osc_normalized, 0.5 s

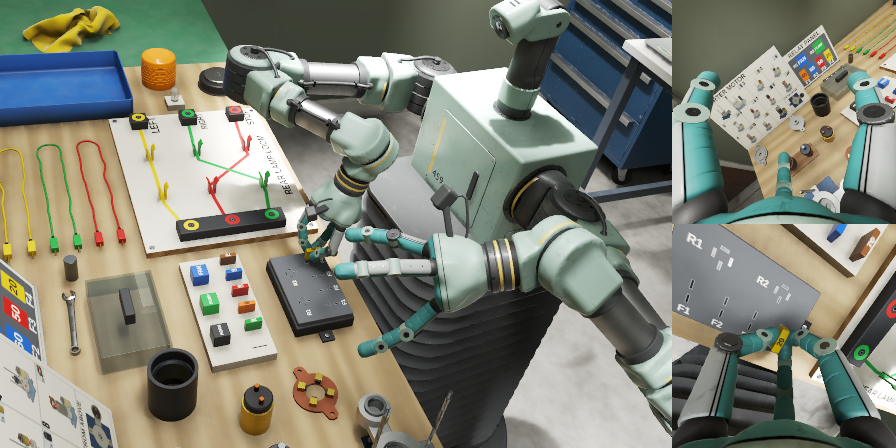R 359 -31 62, 30 -4 -95, -8 -100 1, 2, tips 0 -14 145, 4 4 145, -5 4 144. L 511 320 368, 84 -42 -35, -43 -90 6, 142, tips 0 82 147, 71 -41 147, -71 -41 147. Base. Camera 886 800 971, -43 -63 -65, -88 44 16

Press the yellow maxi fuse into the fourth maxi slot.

[-0.005, -0.003, -0.107, 0.000, 0.000, 0.000, 0.31, 0.000, 0.000, 0.000, 0.000, 0.000, 0.000, 0.000, 0.000, 0.000, 0.000, 0.000, 0.000, 0.000, 0.000, 0.000, -1.00, 0.000, 0.000, 0.000, 0.000, 0.000, 0.000, 0.000, 0.000, 0.000, 0.000, 0.000, 0.000]
